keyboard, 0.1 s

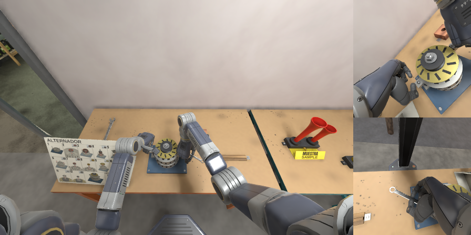R 84 721 330, 40 90 14, -50 34 -80, 1, tips 18 35 107, 19 55 108, 6 45 62, -10 43 56, -22 42 50. L -142 689 365, 0 100 0, -27 0 -96, 8, tips 18 -31 106, 18 -64 108, 6 -44 74, -10 -41 66, -22 -39 60. Base. Head 0 50. Camera 838, 0 77 64, 100 0 0

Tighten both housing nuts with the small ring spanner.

R> x1
